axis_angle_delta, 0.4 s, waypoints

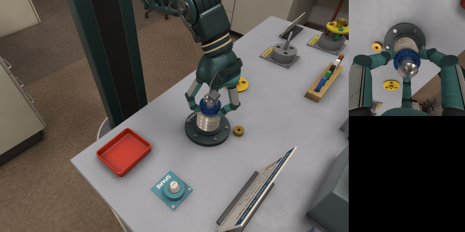R 557 -39 98, -7 -1 -100, -99 -15 7, 51, tips 0 -34 153, 29 17 153, -30 17 152. Base. Camera 831 -360 516, -53 40 -74, 62 79 -2

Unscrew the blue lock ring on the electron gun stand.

position: 0.0 0.0 0.0; rotation: 0.00 0.01 1.00 41.3; gripper: 3.3; thumb: 0.0 1.9 -0.7; index: -2.1 -1.2 -0.9; middle: 2.1 -1.2 -0.9
base: 0.0 0.0 0.0
